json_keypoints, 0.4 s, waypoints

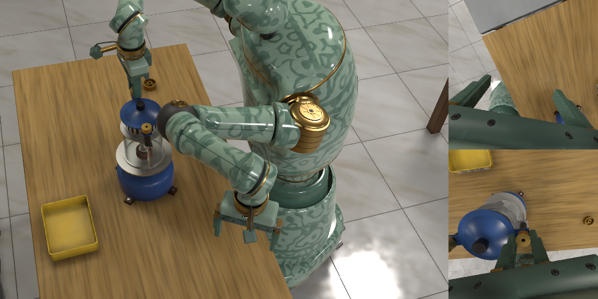R 488 -15 294, 0 0 -100, 14 -99 0, 24. L 344 473 276, 0 0 -100, 85 -53 0, 110. Base. Camera 637 1118 1361, -22 -62 -75, -96 28 5
{"right": {"points": [488.2, -14.9, 413.8, 485.1, 7.1, 293.8, 491.4, -36.1, 293.7]}, "left": {"points": [344.5, 473.1, 396.1, 399.4, 438.6, 276.0, 289.3, 507.9, 276.1]}, "base": [0.0, 0.0, 0.000]}

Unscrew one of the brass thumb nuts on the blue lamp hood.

{"right": {"points": [488.0, -14.8, 413.4, 476.5, 10.6, 293.4, 498.9, -40.4, 293.4]}, "left": {"points": [344.0, 473.0, 395.9, 399.8, 438.2, 276.4, 289.8, 507.4, 275.5]}, "base": [0.2, 0.2, 0.000]}
